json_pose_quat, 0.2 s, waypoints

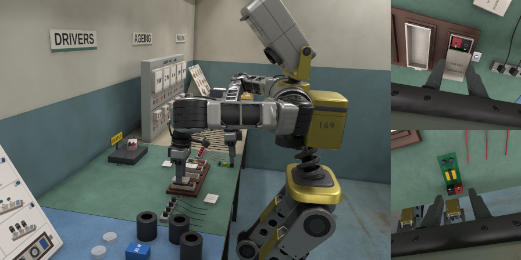R 237 -171 45, -13 0 -99, 0 -100 0, 47. L 396 110 56, 0 0 -100, 0 100 0, 39. Base. Camera 148 1097 545, 19 -94 -29, -98 -21 4
{"right": {"position": [0.237, -0.171, 0.045], "rotation": [0.001, 0.998, 0.002, -0.068], "gripper": 0.047}, "left": {"position": [0.396, 0.110, 0.056], "rotation": [0.001, 0.000, 1.000, 0.001], "gripper": 0.039}, "base": [0.000, 0.000, 0.000]}

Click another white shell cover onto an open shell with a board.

{"right": {"position": [0.237, -0.171, 0.032], "rotation": [0.000, 0.998, 0.001, -0.068]}, "left": {"position": [0.396, 0.110, 0.051], "rotation": [0.006, -0.004, 1.000, -0.001], "gripper": 0.029}}
